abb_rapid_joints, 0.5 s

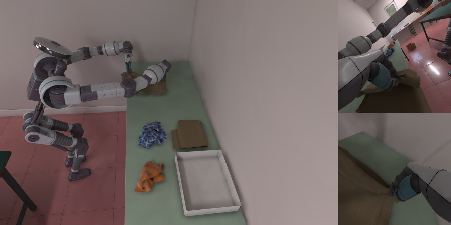R joints 117 11 -80 39 101 -60 -37, 1010 14 106, 0 0 -100, 51 86 0, 0, tips 21 47 154, 32 63 155, 6 63 154. L joints 96 48 -54 85 124 -87 -71, 729 203 148, -8 -30 -95, 25 92 -31, 0, tips 19 -48 152, 29 -68 154, 6 -68 154. Torso joints 351. Base. Camera 137 -1584 1371, 38 62 -69, 88 -47 6
T_ROB_R: MoveAbsJ [117.1,11.2,-79.9,39.4,101.0,-60.3,-37.1], vmax, fine, tool0;
T_ROB_R: g_MoveTo 0.0;
T_ROB_R: Set_thumb [20.6,47.2,153.8];
T_ROB_R: Set_index [32.3,62.7,155.0];
T_ROB_R: Set_middle [5.9,63.1,154.4];
T_ROB_L: MoveAbsJ [96.5,48.1,-54.0,84.6,124.1,-87.0,-71.5], vmax, fine, tool0;
T_ROB_L: g_MoveTo 0.1;
T_ROB_L: Set_thumb [19.4,-47.5,151.7];
T_ROB_L: Set_index [28.8,-67.5,153.6];
T_ROB_L: Set_middle [5.7,-68.5,153.6];
Set_torso [351.3];
Set_base [0.0,0.0,0.0];

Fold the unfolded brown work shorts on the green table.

T_ROB_R: MoveAbsJ [115.6,6.3,-79.1,32.1,100.8,-59.2,-40.5], vmax, fine, tool0;
T_ROB_R: Set_thumb [24.2,74.7,143.2];
T_ROB_R: Set_index [28.9,45.1,147.6];
T_ROB_R: Set_middle [6.6,54.9,150.3];
T_ROB_L: MoveAbsJ [92.6,47.7,-52.7,76.6,126.2,-89.9,-80.1], vmax, fine, tool0;
T_ROB_L: g_MoveTo 0.0;
T_ROB_L: Set_thumb [23.6,-67.3,144.4];
T_ROB_L: Set_index [28.7,-53.4,147.7];
T_ROB_L: Set_middle [6.2,-61.6,150.4];
Set_base [0.1,0.0,0.0];
